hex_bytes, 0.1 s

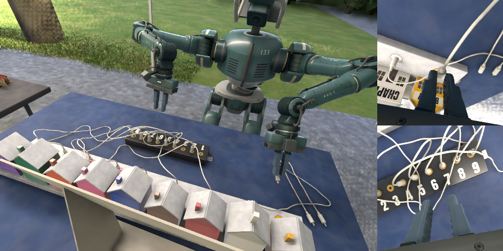R -85 426 653, -11 98 -18, -89 -1 45, 24. L 324 482 403, -6 86 -50, 99 0 -11, 11. Base. Camera 597, 4 62 79, 100 -7 0

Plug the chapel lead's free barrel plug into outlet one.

800800800800800800C867E07B276276F8B56E5FFF800800800
